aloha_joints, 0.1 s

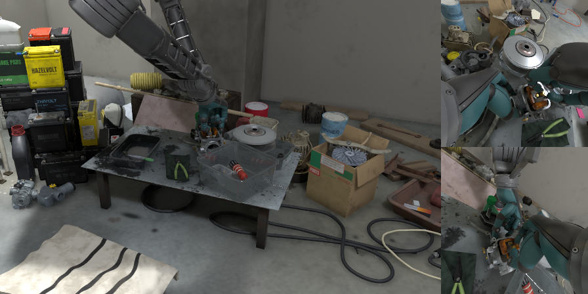R joints 50 15 -102 61 56 -18 6, 487 18 99, 0 0 -100, 53 85 0, 5, tips 18 32 107, 18 61 108, 6 43 74, -10 41 66. L joints 57 16 -134 52 50 9 121, 478 67 59, -28 -69 -66, -89 -8 46, 18, tips 15 -23 125, 15 -68 125, 7 -45 63, -10 -43 56. Torso joints 9. Base. Camera 459 -1126 639, 4 89 -46, 100 -4 2
[0.995, 0.278, -2.344, 0.910, 0.865, 0.150, 2.103, 0.19, 0.015, -0.023, 0.125, 0.015, -0.068, 0.125, 0.007, -0.045, 0.063, -0.010, -0.043, 0.056, 0.872, 0.265, -1.784, 1.073, 0.984, -0.306, 0.112, 0.05, 0.018, 0.032, 0.107, 0.018, 0.061, 0.108, 0.006, 0.043, 0.074, -0.010, 0.041, 0.066, 0.009, 0.000, 0.000, 0.000]

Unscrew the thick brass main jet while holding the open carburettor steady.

[0.996, 0.277, -2.344, 0.909, 0.865, 0.149, 2.104, 0.03, 0.017, -0.032, 0.123, 0.016, -0.059, 0.123, 0.007, -0.045, 0.063, -0.010, -0.043, 0.056, 0.720, 0.287, -1.551, 1.132, 0.545, -0.447, 0.462, 0.05, 0.018, 0.033, 0.107, 0.018, 0.062, 0.108, 0.006, 0.044, 0.074, -0.010, 0.041, 0.065, 0.009, 0.000, 0.000, 0.000]
